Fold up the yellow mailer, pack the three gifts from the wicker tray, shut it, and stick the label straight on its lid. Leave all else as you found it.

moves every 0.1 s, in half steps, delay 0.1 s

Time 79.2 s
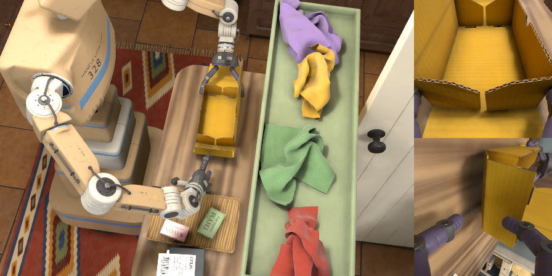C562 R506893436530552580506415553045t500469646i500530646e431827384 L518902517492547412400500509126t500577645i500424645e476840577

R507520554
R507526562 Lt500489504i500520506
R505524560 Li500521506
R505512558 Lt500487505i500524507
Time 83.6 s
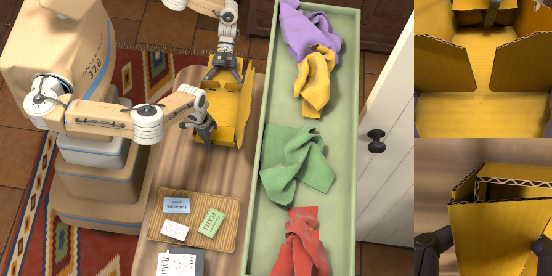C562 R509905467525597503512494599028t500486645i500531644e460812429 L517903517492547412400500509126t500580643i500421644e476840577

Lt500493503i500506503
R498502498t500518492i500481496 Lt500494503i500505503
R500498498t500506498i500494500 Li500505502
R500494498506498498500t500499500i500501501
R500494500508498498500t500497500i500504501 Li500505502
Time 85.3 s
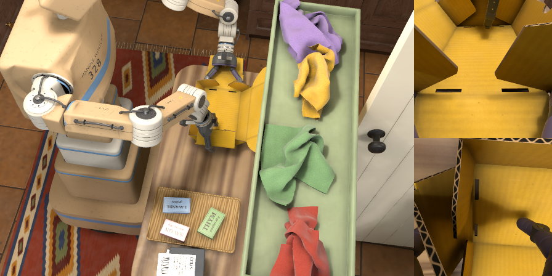C562 R510902470525596510511487599080t500451646i500548646e460811427 L518903517492547412400500509126t500580643i500417642e476840578

R498500506502500500500
R498500508t500504500
R498502508504500498500
R498502508
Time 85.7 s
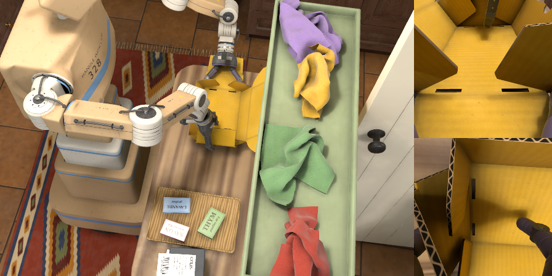C562 R510902471526596511511486598080t500452646i500548646e460811427 L518903517492547412400500509126t500580643i500417642e476840578

R498502508
R498500508502500500500
R498500508504500500500
R498502508
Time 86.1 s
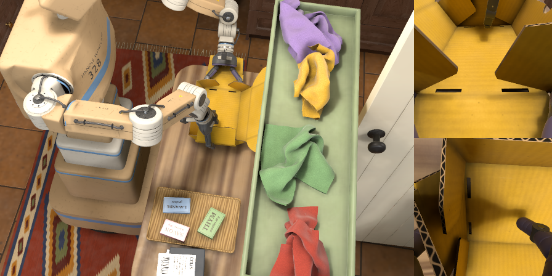C562 R510901472525596512511485598080t500451646i500548646e460811427 L518903517492547412400500509126t500580643i500417642e476840578

R498502506
R498502506
hold
hold
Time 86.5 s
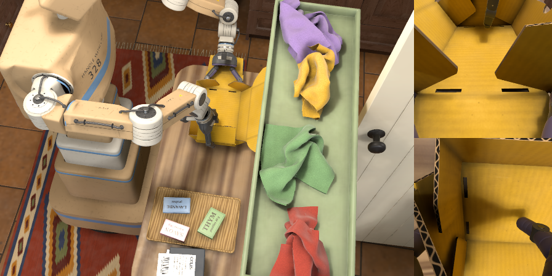C562 R510901473525596512512484598081t500451646i500548646e460811428 L518903517492547412400500509126t500580643i500417642e476840578

hold
R496466482t500501500i500487500e494472480 L494504496t500498501i500504502
R493426464t500500501e487444458 L494510494t500501500i500500501
R493406464502500498500t500499500i500487500e483434462 L494510492t500502499i500498499
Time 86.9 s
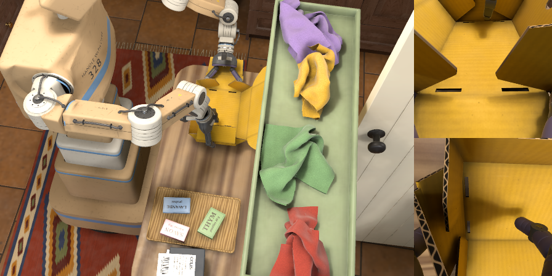C562 R510893470526596513511484598072t500451646i500540646e458805423 L518904516492547412400500509126t500581642i500415641e475841577

R496402480502500500500i500488500 L496510494t500504497i500497497
R498412508508504504500i500488501 L496512494t500510492i500492492
R503422534516508506500i500488500 L498512494500498500500t500520483i500479484
R507454554524510506500i500488500 L498512494t500516486i500478483
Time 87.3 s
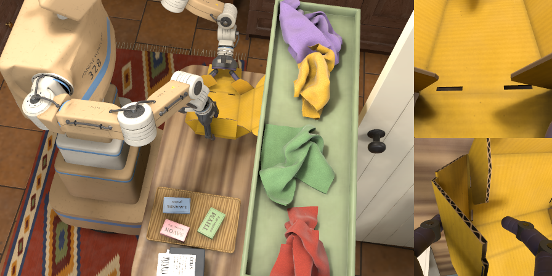C562 R510875470525595517514479597061t500450646i500528647e456796420 L517906515492547412400500509126t500589637i500411637e475842577

R509482568528514508500t500510500i500492497 L496512494t500509492i500487490
R509498572530516508500t500523498i500479491 L496512492
R507504576532514508500t500534494i500468482 L496512492i500497497
R507514574532514506500t500535492i500467481 L496510492
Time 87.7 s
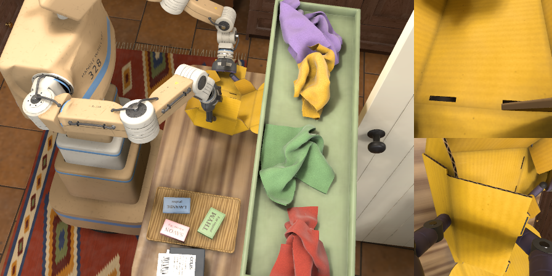C562 R512871484523591534525461589040t500457646i500513642e457797423 L518909514492547412400500508126t500601627i500398629e474843576

R505530574532514506500t500534490i500475487 L496508490
R503560556524510504500t500528491i500481492e508560512 L496504488t500501499i500497497
R499594544518504502500t500529491i500483493e506568514 L498492478
R497614540t500530491i500484492 Li500500499
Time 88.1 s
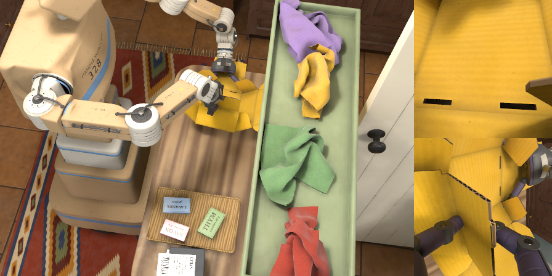C562 R514878493522587544536451580007t500468643i500492635e459806425 L517912517493546412400500508126t500601626i500394626e473845578

R498492500500500500500t500534489i500484488 L496500498500500500500i500501501
Rt500540487 Li500503502
Rt500537488 Li500503502
R502442488500502498500 Lt500502499i500505503
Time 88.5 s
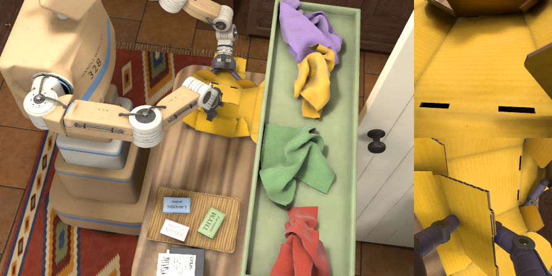C562 R514888494521587544536451580010t500465644i500491637e460812427 L518912521493545411400499507126t500601626i500394625e473846580

Li500505503
Rt500528490i500485487 Li500504503
Rt500519494i500490493
R498504506t500513497i500496498
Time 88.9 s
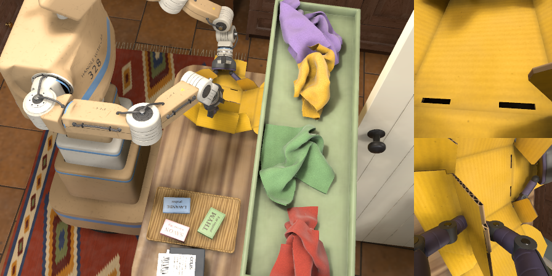C562 R514880492522588542537453580002t500475643i500493637e459807426 L518912519494545411400500507126t500603626i500397628e473846579

Rt500510498i500498500
Rt500509499i500497499 Lt500499500
Rt500508498
Rt500511498i500492496
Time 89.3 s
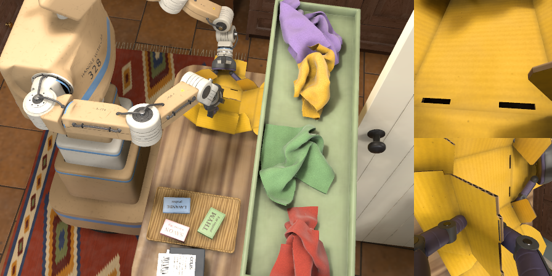C562 R514880492522588542537453580007t500473644i500496640e459807425 L518912519494546411400500507126t500602626i500397628e473846579

R498504504t500509499i500494497
R496498488t500504500i500498499 L492500490502502500500
R494490468t500499500i500501500 L494498490i500503502
R493484454t500497500i500503500 L494498492504502500500
R493480450t500495500i500504500 L494498496i500502501
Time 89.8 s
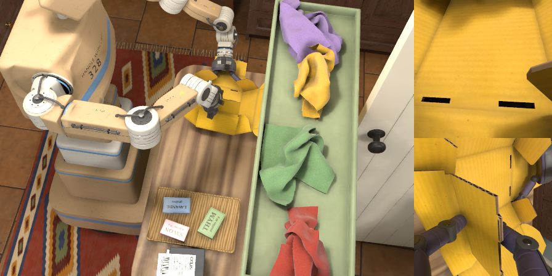C562 R513878487522588543536452580009t500472645i500497641e458806420 L518912518494546412400500507126t500601626i500398629e473845578

R491476452t500485500i500529503 L494496498
R491472454t500478500i500542504 L496496500502502500500
R491470456t500480500i500533504 L496496500i500499499
R493468460t500492500i500518502 L496496498502502498500i500497498
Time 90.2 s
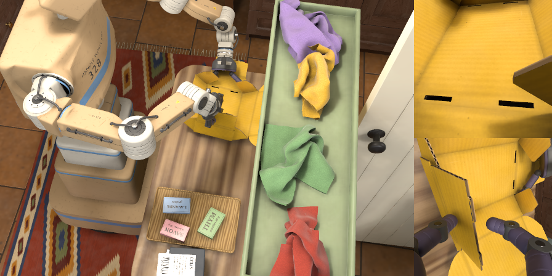C562 R512872478522587543536451579057t500453645i500527645e454803411 L518911518493548412400500508126t500601627i500401631e474844578

R493464462t500501500
R491462466t500503501i500502501 Li500497498
R494458470t500503501 Li500498498
R494460472t500505501 L496498502i500499499
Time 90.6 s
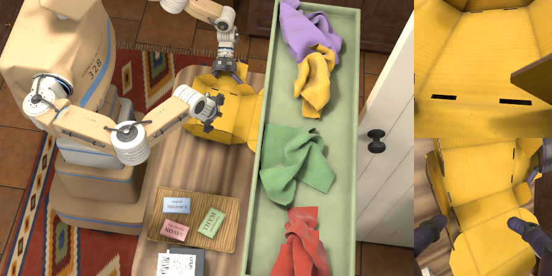C562 R511865470522587543536451579071t500450646i500537646e451799407 L518911517493548413400500508126t500601627i500398629e474844578

R494456474t500507500
R494456476t500509500 Li500499500
R496472484
Rt500504500
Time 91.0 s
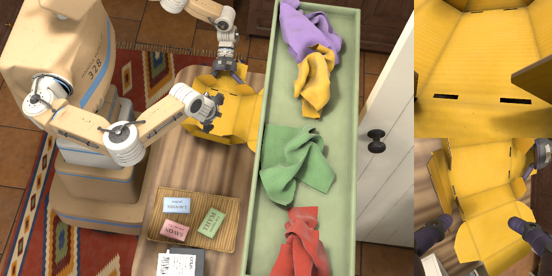C562 R511854464522587543536451579063t500458646i500538646e448793404 L518911518493548413400500508126t500601627i500397628e474844578

hold
R496502500 Li500501500
L496500500
hold
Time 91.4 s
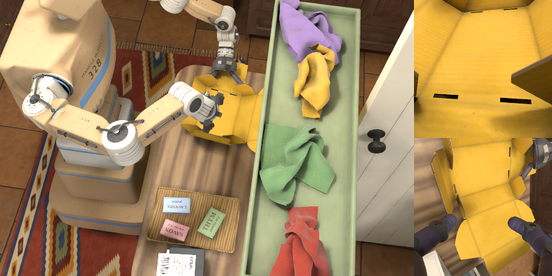C562 R510854464522587543536451580060t500461646i500538646e448793404 L518911518493548413400500508126t500601627i500398629e474844578

R496502500e498492502
R494502498 L496500500
hold
hold
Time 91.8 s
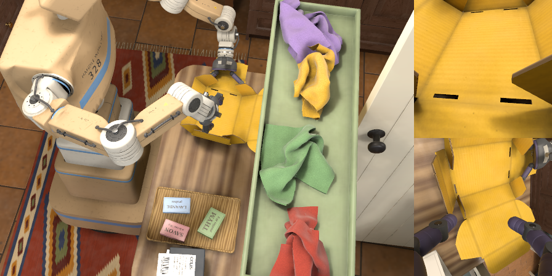C562 R510854463522587543536451580060t500461646i500538646e448792404 L518911518493548413400500508126t500601627i500398629e474844578

R498504506t500501500i500499500 L496500500
R503510540502502500500t500512500i500488500 L498500498
R505516576504506498500 L500500496500502500500
R505518594506508498500t500512500i500488500 L500500496498504500500
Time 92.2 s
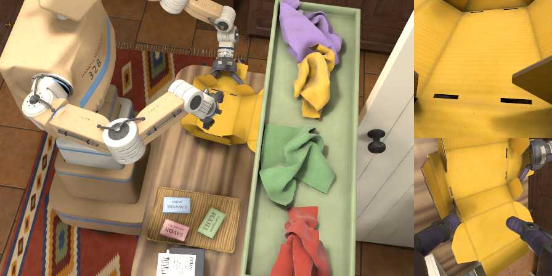C562 R511855469523587544537451579049t500467646i500533647e449793406 L519911517493548413400500509126t500601627i500398629e474844578

R505518596506508498500t500512500i500488500 L500500494498504500500
R505520596506510498500t500509497i500489497 L500500492
R505524590506510498500t500504500i500496500 L500500494500502500500
R505544578504506498500t500507498i500491497 L500500496498504500500
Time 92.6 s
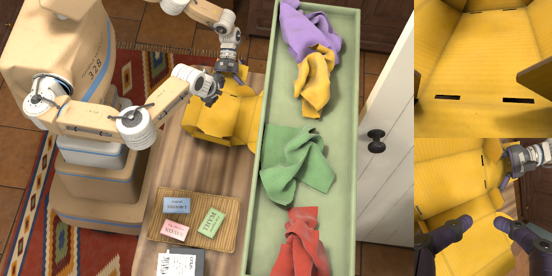C562 R513860492527585546543447573021t500481645i500518645e457798421 L519911516490548413401500512126t500601627i500398629e474844575

R505564564504504498500t500516494i500478491e519534550 L500500494498504500500
R501582538502504498500t500503499i500495499
R498592514t500494502i500507503
R498598502
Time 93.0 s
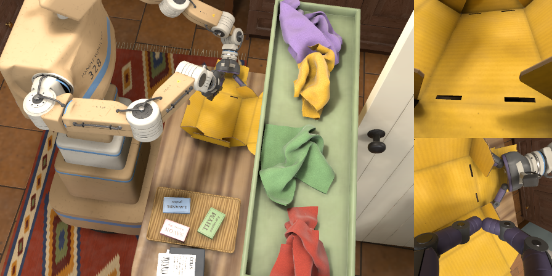C562 R514874502528584546544446572002t500489643i500507642e459805428 L520911515488547413401500514126t500601627i500398629e473845573

R498600498t500495502i500508503
R498598498
R496594498
R496578498
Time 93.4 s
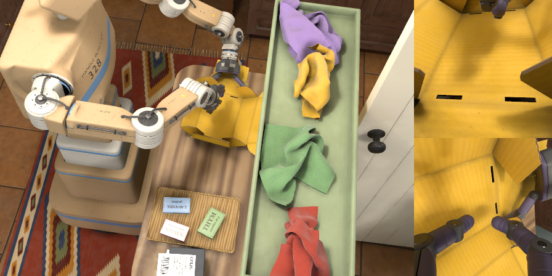C562 R514897502528584546544446572020t500481646i500518646e460822430 L520911515488547413401500513126t500601627i500398629e473845574

R496564498e496532512
R496546496
R494532492t500499501 L496498500
R494522494t500496502 L496488500
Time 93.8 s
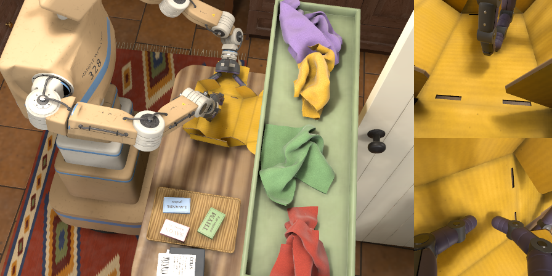C562 R514907501529584546544446572013t500488643i500518646e459827431 L520911515488547412401500514126t500601627i500398629e473845574

Rt500492504 L496480502
R498512500t500488505 L496474506
Rt500486506 L496474508
Rt500484506 L496482506i500499499
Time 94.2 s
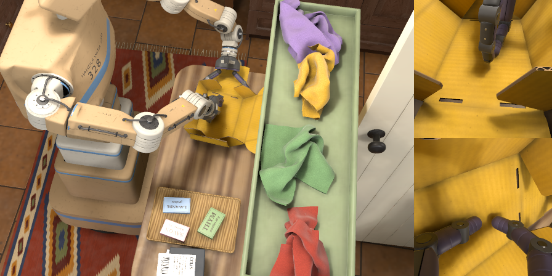C562 R513908501529584546544445571011t500490642i500518646e459827431 L520906517489547412401500513126t500601627i500398629e475842577

Rt500482507 Le504492496
Rt500480507 Lt500502499
Rt500479507
Rt500478507 L496500500t500494505i500507504
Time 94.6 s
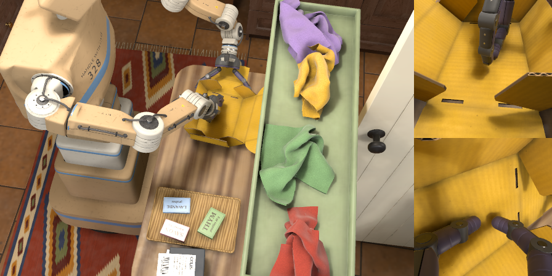C562 R514907501529584547544445571012t500489643i500518646e459827431 L520905517488547412401500513126t500602626i500398629e475841577

Rt500476507 L492498504500498500500t500487510i500513508
Rt500475507 L488492508500496500500t500488510i500513509
Rt500474506 L486490508502496500500t500502498i500513509
Rt500473506 L486492506502496502500i500510507
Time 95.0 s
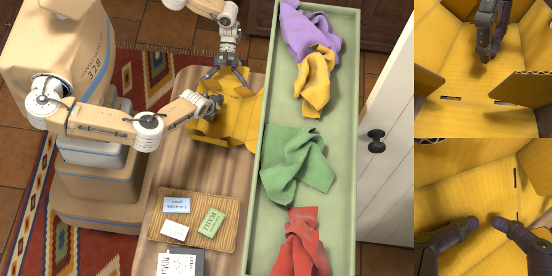C562 R514907502529584547544445571014t500487644i500518646e459827431 L518904519490547412401501511126t500593634i500409636e475841579

Rt500472506 L488494504500498502500i500515509
L490496502500498500500t500490507i500509504
Rt500472506 Lt500488509i500508502
L494500500t500487509i500507501
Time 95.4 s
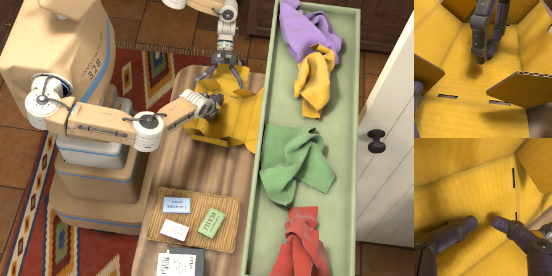C562 R514907502529583547544445571016t500485644i500518646e459827431 L517903520492547412400500509126t500592634i500422644e476841579

Rt500472506 Lt500493505i500502501
Rt500472506 Lt500489508i500508505
Lt500490507
Rt500471506 Lt500490506i500508504
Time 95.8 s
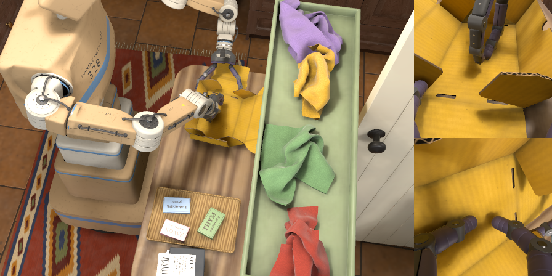C562 R514907502529583547544445571016t500485644i500518646e459827431 L516903520492547412400500509126t500585640i500427646e476841580

Lt500492504i500507503
Lt500493503
Rt500471506 L500502496500500500500t500494503i500505501
Lt500494503i500505501
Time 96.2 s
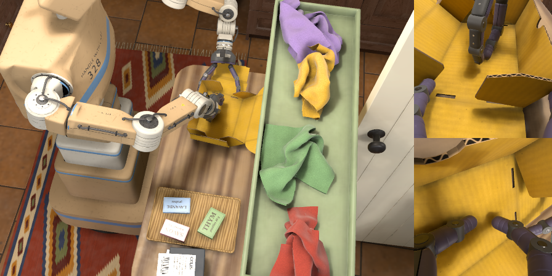C562 R514906502529583547544445571016t500485644i500518646e459827431 L516903520492547412400500509126t500577644i500434649e476841580

Lt500492504i500506500
Rt500470506 Li500505500
hold
Lt500494502i500503499
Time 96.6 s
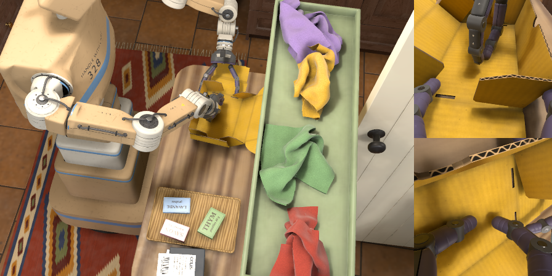C562 R514906502529583547544445571017t500485644i500518646e459827431 L516903520491547412400500510116t500573647i500441650e475841580

hold
Li500500499
Rt500470506 Lt500498501i500497500
Lt500499500i500495499
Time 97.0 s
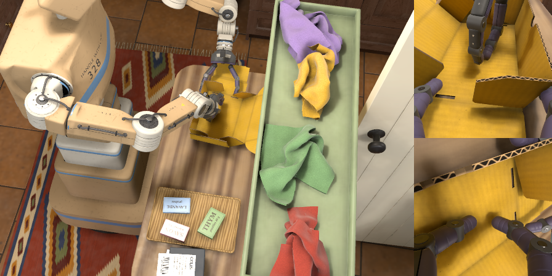C562 R514906502529583547544445571017t500485644i500518646e459827431 L516903520491547412400500510112t500570647i500442649e476841580

Lt500501500i500495499
Li500496499
Rt500470506 Li500497499
Li500497499
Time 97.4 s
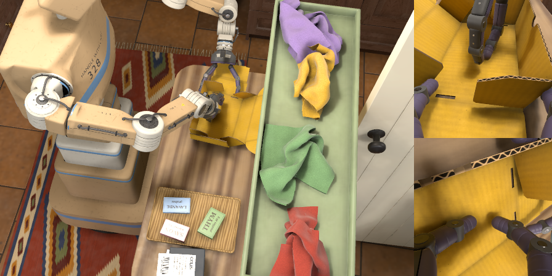C562 R514906502529583547544445571017t500484644i500518646e459827431 L516903520491547412400500509120t500574646i500437648e475841580

Lt500499500
hold
Li500499500
L500500498i500499500
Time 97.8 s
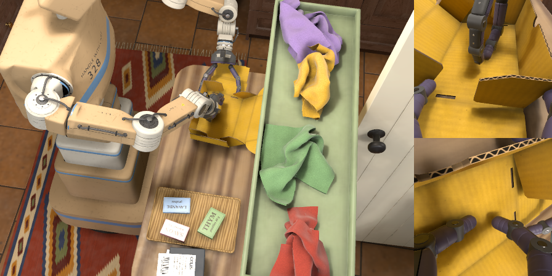C562 R514906502529583547544445571017t500484645i500518646e459827431 L516903520492547412400500509123t500574646i500435647e475841580

Li500498500
L502502500t500506497i500490497
L504504502t500520488i500475489
L506506504t500525483i500467483
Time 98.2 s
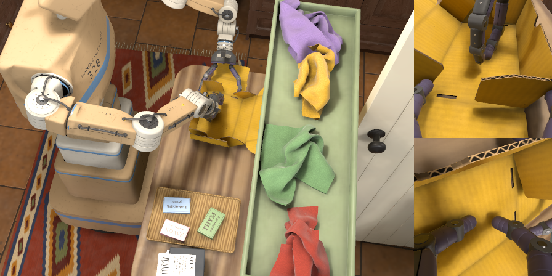C562 R514906502529583547544445571017t500484645i500518646e459827431 L517903520492547412400500509126t500582642i500425644e475841581

L506508508t500522483i500473484
L506510518t500513487
L508510526t500503496
L508508530t500500499
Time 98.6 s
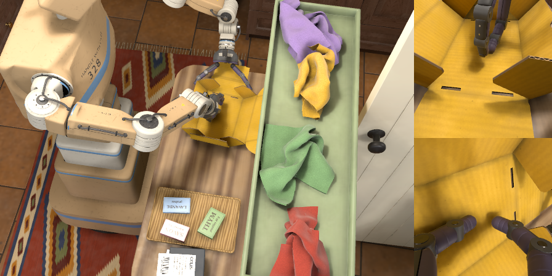C562 R514906502529583547544445571017t500484645i500518646e459827431 L519905524491547412400500510126t500601627i500398629e475841583

R494520494t500471505 L506504532t500501499
R494510494 L504502532500498500500
R494496494t500471505 L502500532
R492480492 L498496532
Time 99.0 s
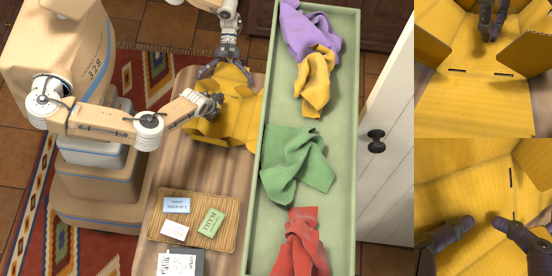C562 R514905502529584547544445571024t500477647i500518646e459826431 L521906531492547412400499509126t500602626i500398629e475841586

R494472492t500479503 L494494528
R496480496t500489501 L494496518500498500500
Rt500503500 L494498506
Rt500519498
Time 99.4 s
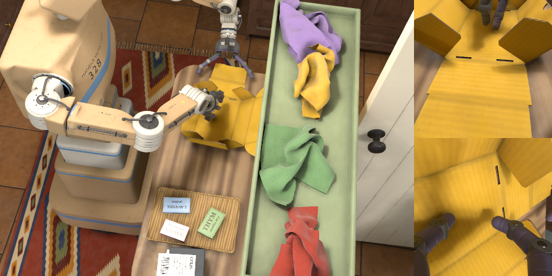C562 R514901501529584546544446572043t500458650i500518646e459823430 L521905535493547412400500508126t500602626i500398629e475840589

Rt500521497
Rt500516497
hold
Rt500503499 L494500498
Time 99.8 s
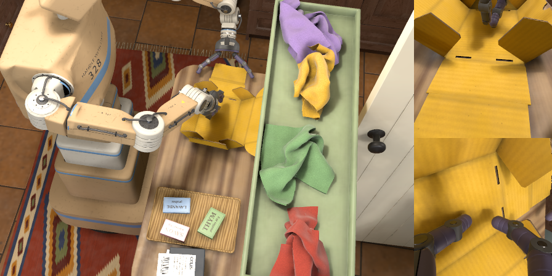C562 R514900501529584546544446572021t500480647i500518646e459823429 L521905535493547412400499508126t500602626i500398629e475840589

L492500496
L492500496
hold
hold
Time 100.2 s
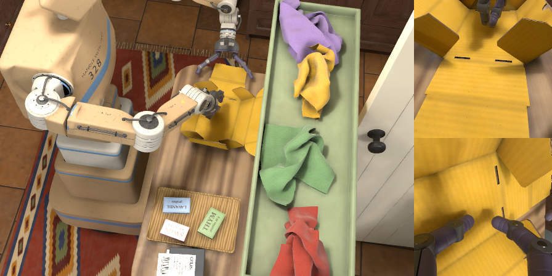C562 R514900501529584546544446572020t500481646i500518646e459823429 L520905535493547412400499508126t500602626i500398629e475840590

hold
B500504493
B499512478
B499520464
B499522460
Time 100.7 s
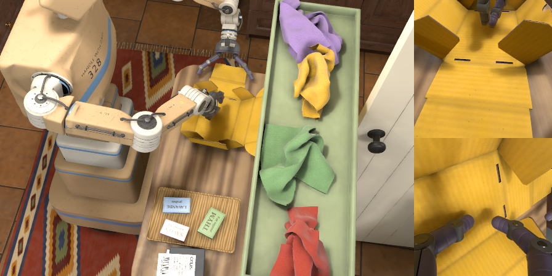C562 R513900499531584545547446569020t500481646i500518646e455823430 L521905532489547413401499512126t500602626i500398629e480840589

B499517469
B499508486
hold
hold
